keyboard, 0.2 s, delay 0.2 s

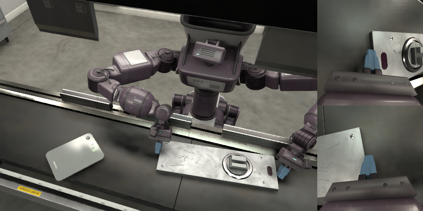R -5 981 678, -16 78 -60, -98 -3 22, 0. L 505 984 555, -48 71 -52, -86 -29 42, 0. Camera 1006, 0 72 70, 100 0 0

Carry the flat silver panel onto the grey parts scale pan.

R> d5 r1 s1 L> a5 f2 w2
